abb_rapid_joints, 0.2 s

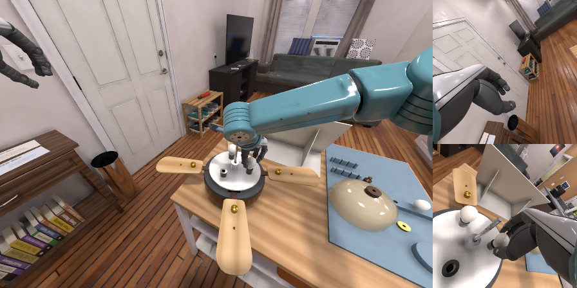R joints 123 15 -117 102 81 -92 134, 519 -118 192, 0 0 -100, 63 -77 0, 34, tips 15 22 124, 22 71 126, 3 71 125. L joints 141 76 -89 109 79 -79 37, 506 389 466, 34 1 -94, -94 -5 -34, 26, tips 15 -26 124, 21 -68 125, 5 -68 125. Torso joints 261. Base. Head 0 39. Camera 172 0 547, 78 0 -63, 0 -100 0
T_ROB_R: MoveAbsJ [123.0,15.3,-116.5,102.0,81.4,-91.6,133.5], vmax, fine, tool0;
T_ROB_R: g_MoveTo 34.3;
T_ROB_R: Set_thumb [14.7,21.7,124.2];
T_ROB_R: Set_index [21.9,71.3,125.7];
T_ROB_R: Set_middle [3.5,70.7,125.4];
T_ROB_L: MoveAbsJ [140.5,75.5,-89.2,108.9,79.4,-78.7,36.6], vmax, fine, tool0;
T_ROB_L: g_MoveTo 26.4;
T_ROB_L: Set_thumb [15.1,-26.3,124.2];
T_ROB_L: Set_index [21.4,-67.6,125.0];
T_ROB_L: Set_middle [4.6,-67.9,125.3];
Set_torso [261.4];
Set_base [0.0,0.0,0.0];
Set_head [0.0,39.0];

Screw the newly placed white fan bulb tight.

T_ROB_R: MoveAbsJ [125.7,24.5,-118.1,113.3,69.8,-78.1,113.8], vmax, fine, tool0;
T_ROB_R: g_MoveTo 37.0;
T_ROB_R: Set_thumb [14.8,21.3,124.2];
T_ROB_R: Set_index [21.8,72.6,125.7];
T_ROB_R: Set_middle [3.5,72.0,125.4];
T_ROB_L: MoveAbsJ [140.8,75.4,-89.0,108.7,79.6,-79.1,36.5], vmax, fine, tool0;
T_ROB_L: g_MoveTo 26.2;
T_ROB_L: Set_thumb [14.9,-26.1,124.2];
T_ROB_L: Set_index [21.4,-68.2,125.0];
T_ROB_L: Set_middle [4.5,-67.4,125.2];
Set_torso [259.2];
Set_head [-0.1,39.1];
